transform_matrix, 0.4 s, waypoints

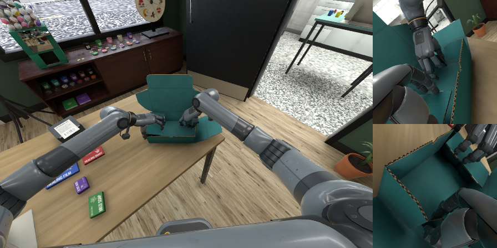R 621 -92 29, 15 -19 -97, 6 98 -18, 21, tips 28 45 120, 25 59 122, 6 108 126, -15 75 121. L 560 113 79, 7 -16 -99, -46 87 -17, 87, tips 20 10 123, 27 -83 125, 6 -104 124, -16 -89 121. Base. Head -6 50. Camera 123 -7 642, 64 -6 -77, -10 -100 0
right matrix: -0.987 0.064 0.146 0.621 0.037 0.982 -0.186 -0.092 -0.155 -0.178 -0.972 0.029; gripper: 0.021; thumb: 0.028 0.045 0.120; index: 0.025 0.059 0.122; middle: 0.006 0.108 0.126; ring: -0.015 0.075 0.121
left matrix: -0.885 -0.461 0.073 0.560 -0.466 0.871 -0.155 0.113 0.008 -0.171 -0.985 0.079; gripper: 0.087; thumb: 0.020 0.010 0.123; index: 0.027 -0.083 0.125; middle: 0.006 -0.104 0.124; ring: -0.016 -0.089 0.121
base: 0.000 0.000 0.000
head: -0.098 0.880

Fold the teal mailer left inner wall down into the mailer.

right matrix: -0.990 0.052 0.130 0.620 0.023 0.977 -0.214 -0.094 -0.138 -0.209 -0.968 0.019; gripper: 0.003; thumb: 0.026 0.061 0.112; index: 0.024 0.048 0.118; middle: 0.006 0.106 0.127; ring: -0.015 0.074 0.121
left matrix: -0.941 -0.337 0.046 0.570 -0.340 0.927 -0.160 0.116 0.011 -0.166 -0.986 0.077; gripper: 0.026; thumb: 0.019 -0.036 0.121; index: 0.025 -0.065 0.122; middle: 0.006 -0.089 0.125; ring: -0.016 -0.087 0.121
base: 0.000 0.000 0.001
